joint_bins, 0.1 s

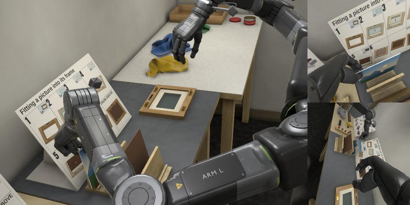R joints 98 62 -70 115 101 -75 -9, 415 -196 292, 13 -9 -99, 45 89 -2, 32, tips 15 23 124, 24 71 125, 6 70 125, -10 40 66, -22 39 60. L joints 74 41 -61 85 65 -78 50, 582 197 151, -16 -27 -95, -98 -9 19, 0, tips 15 -41 124, 24 -54 126, 5 -54 124, -10 -40 61, -21 -40 55. Torso joints 323. Base. Camera 40 801 754, 39 -77 -51, -90 -42 -6

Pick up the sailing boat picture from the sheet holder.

129 128 128 128 128 127 128 87 128 128 128 128 128 128 128 128 128 128 128 128 128 128 128 137 130 127 132 133 123 131 0 128 128 128 128 128 128 128 128 128 128 128 128 128 128 128 127 128 128 128
